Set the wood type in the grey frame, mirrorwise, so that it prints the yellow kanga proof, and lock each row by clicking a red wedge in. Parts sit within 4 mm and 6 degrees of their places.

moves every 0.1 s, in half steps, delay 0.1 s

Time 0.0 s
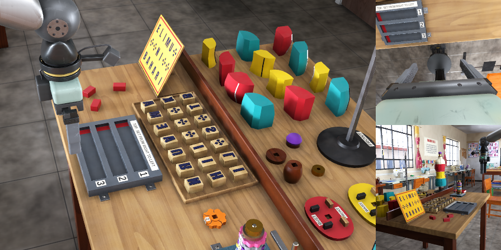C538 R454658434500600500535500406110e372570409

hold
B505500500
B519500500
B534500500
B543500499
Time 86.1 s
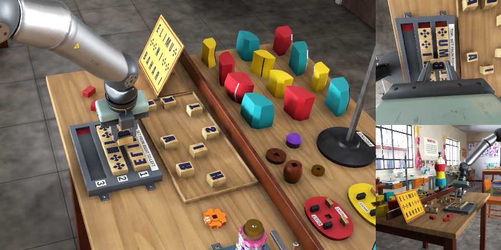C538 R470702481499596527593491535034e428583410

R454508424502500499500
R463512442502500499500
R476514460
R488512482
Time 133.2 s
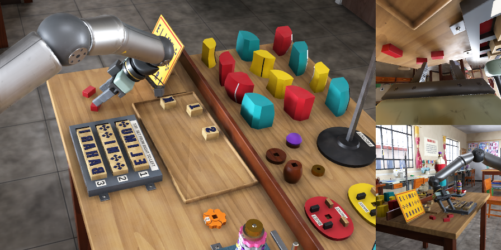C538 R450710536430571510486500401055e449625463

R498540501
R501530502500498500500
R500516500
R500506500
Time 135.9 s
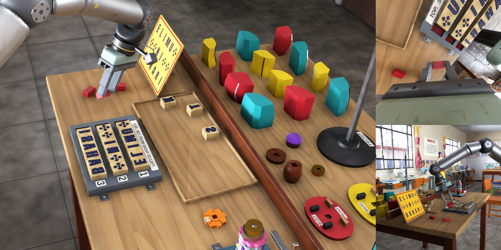C538 R458701527471593477448464422034e428609472

R520500476469524456500
R520498476471524454500
R518498478472522453500
R519498479474522452500
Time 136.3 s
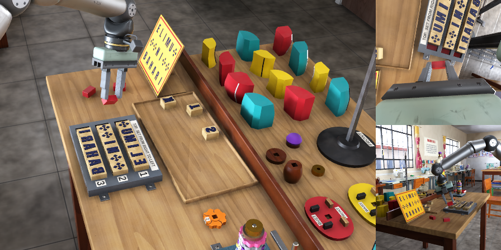C538 R462700522497591459424471442034e417608479

R519498479475522450500
R518498478478522451500
R516500479481520451500
R516504482485516456500
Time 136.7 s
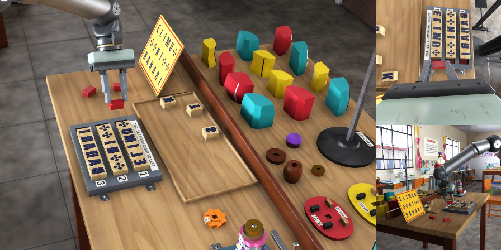C538 R466700517521579442409495460034e407611486

R513514487489510465500
R508518491494506477500
R503512495497504490500
hold
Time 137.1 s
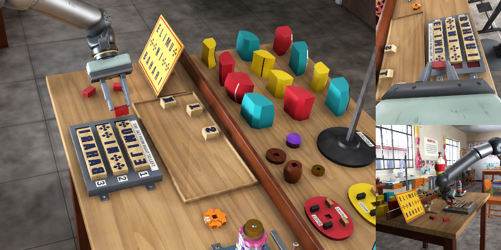C538 R468703515532571437407510465034e403614490

R500502500500500500500
hold
R500504500
R500518497e510506500
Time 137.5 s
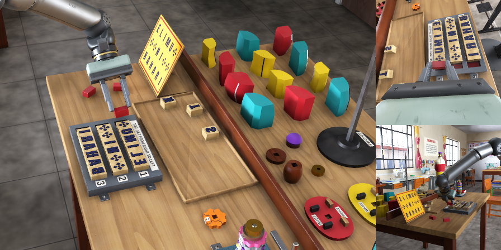C538 R468703515532570436407511465034e403615490

R502532496
R499530496
R496520498
R498514501496500511500
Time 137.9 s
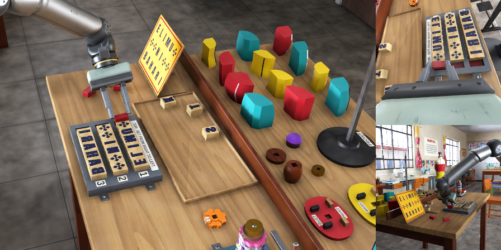C538 R468709514532570436407511465034e404617491

R503512503494500521500
R503516503494500515500
R501516502498500504500
R498520501
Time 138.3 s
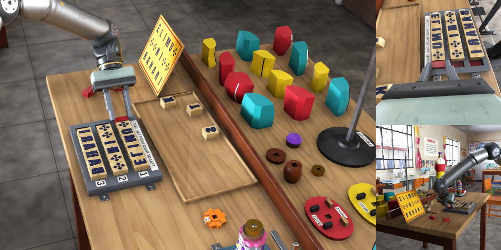C538 R468711514525570433406500465034e408622492

R498526501
R500528500
hold
hold
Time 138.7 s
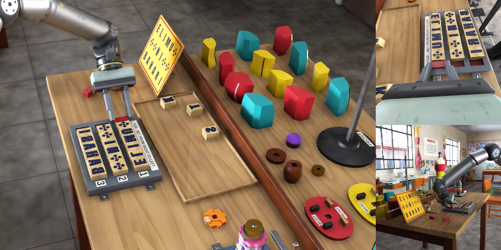C538 R468711514525569433406501465034e408622493

R500510500
R500498500
R501496502
R500494503
hold
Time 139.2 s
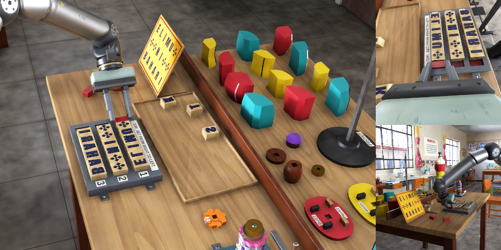C538 R468711514525571434406500465034e408621492

hold
R500498503
R500500503500500500510
R500502503500500500506
R500502500
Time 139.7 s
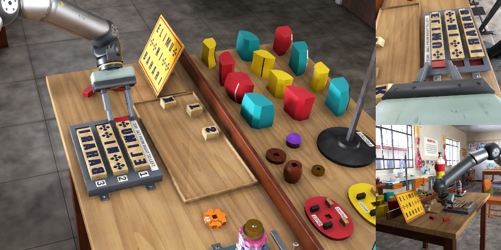C538 R468711515525571434406500465043e408621492

hold
hold
hold
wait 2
R500478500
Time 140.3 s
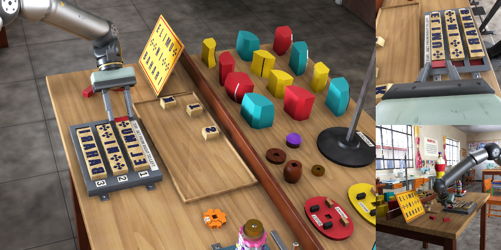C538 R468711515525571434406500465040e408621492

R498458501500498500500
R490458510501494502500
R480468526503488503515
R465478546504476502500
